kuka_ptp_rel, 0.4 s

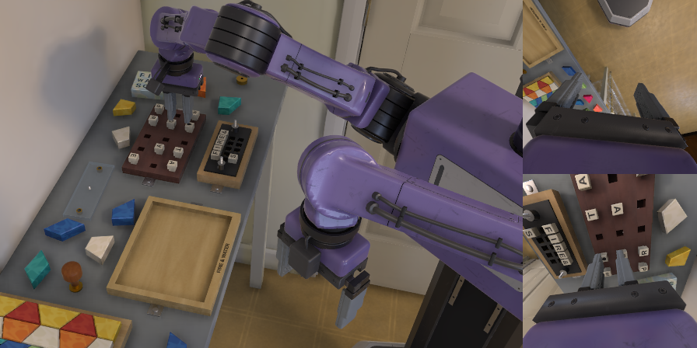R joints 128 20 -77 105 76 -70 53, 196 -653 72, -1 1 -100, 57 -82 -1, 25. L joints 132 5 76 82 99 108 -143, 419 -68 280, 0 0 -100, 0 100 0, 94. Torso joints 727. Camera 821 213 973, -50 -49 -71, -73 68 5

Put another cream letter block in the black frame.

R: PTP_REL {A1 -2.38, A2 4.06, A3 2.72, A4 -3.79, A5 0.57, A6 2.05, A7 -0.39}
L: PTP_REL {A1 -0.03, A2 0.14, A3 0.01, A4 0.20, A5 -0.01, A6 -0.11, A7 0.11}
